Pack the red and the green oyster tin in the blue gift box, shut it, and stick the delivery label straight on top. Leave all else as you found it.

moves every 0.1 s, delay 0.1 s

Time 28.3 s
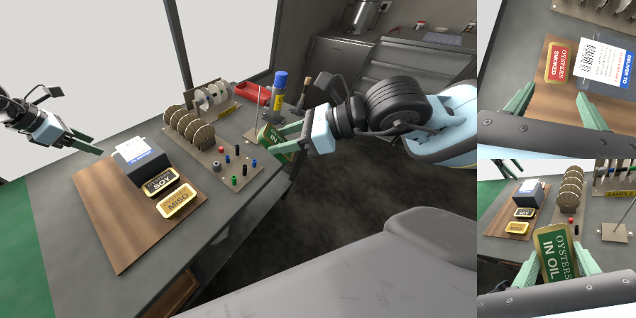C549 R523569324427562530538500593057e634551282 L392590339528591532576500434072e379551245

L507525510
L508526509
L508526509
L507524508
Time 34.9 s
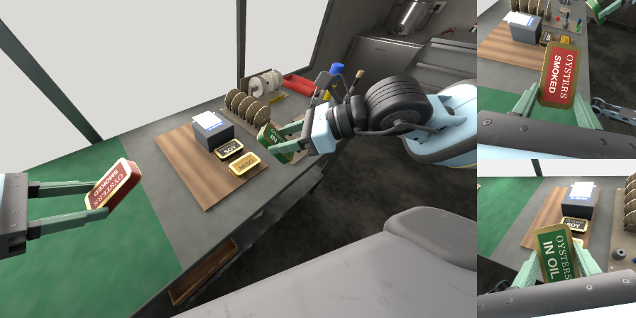C549 R523569324427562530538500593057e634551282 L439569285560561551564500423057e363549194

B482538518
B482539518
B481539518
B481539519
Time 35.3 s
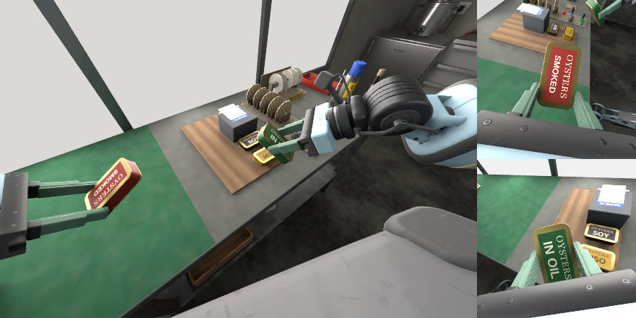C549 R523569324427562530538500593057e634551282 L439569285560561551564501423057e363549194

B481539519
B481540519
B481540519
B480540520
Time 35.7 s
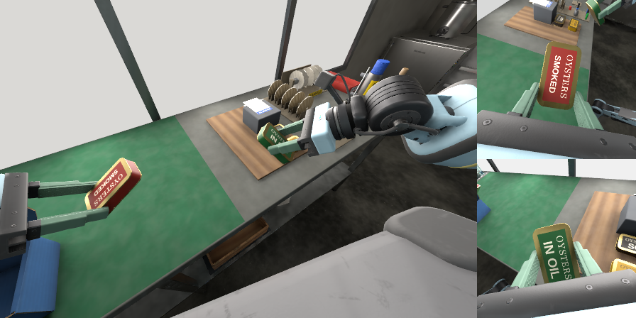C549 R523569324427562530538500593057e634551282 L439569285560561551564501423057e363549194

B480540520
B481540519
B481540519
B481539519
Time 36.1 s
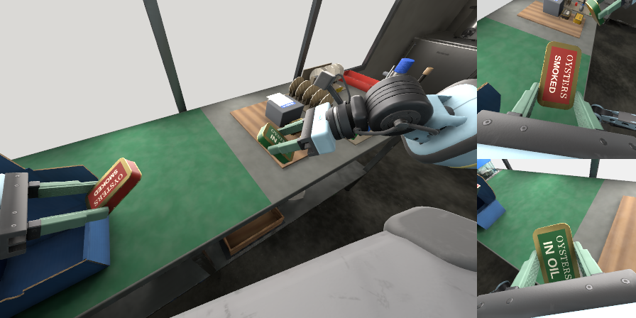C549 R523569324427561530538500593057e634551282 L439569285560561551564501423057e363549194

B482538518
B482537517
B482537518
B483536517
